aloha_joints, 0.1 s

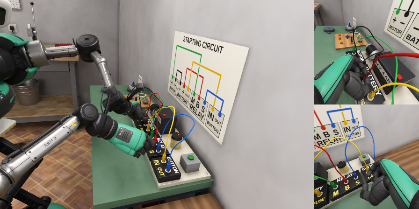R joints 72 43 -68 112 31 -64 111, 592 -42 101, 30 61 -74, 90 -44 0, 8, tips 18 30 106, 18 64 108, 6 43 74, -10 40 66, -21 39 60. L joints 112 24 -119 94 -122 99 7, 605 181 70, 67 12 -73, 18 -98 0, 0, tips 17 -34 108, 19 -54 108, 7 -44 74, -10 -40 66, -21 -39 59. Torso joints 216. Base. Camera 587 -563 482, 7 91 -41, 100 -3 9
[1.961, 0.411, -2.082, 1.642, -2.127, 1.736, 0.117, 0.00, 0.017, -0.034, 0.108, 0.019, -0.054, 0.108, 0.007, -0.044, 0.074, -0.010, -0.040, 0.066, -0.021, -0.039, 0.059, 1.258, 0.757, -1.182, 1.961, 0.542, -1.122, 1.941, 0.09, 0.018, 0.030, 0.106, 0.018, 0.064, 0.108, 0.006, 0.043, 0.074, -0.010, 0.040, 0.066, -0.021, 0.039, 0.060, 0.216, 0.000, 0.000, 0.000]

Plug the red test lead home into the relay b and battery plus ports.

[1.943, 0.403, -2.090, 1.630, -2.135, 1.724, 0.124, 0.00, 0.018, -0.040, 0.104, 0.020, -0.050, 0.105, 0.007, -0.044, 0.071, -0.010, -0.040, 0.063, -0.021, -0.040, 0.057, 1.259, 0.755, -1.183, 1.957, 0.543, -1.121, 1.939, 0.09, 0.018, 0.030, 0.106, 0.017, 0.064, 0.108, 0.006, 0.044, 0.074, -0.010, 0.040, 0.066, -0.021, 0.039, 0.060, 0.216, 0.000, 0.000, 0.000]
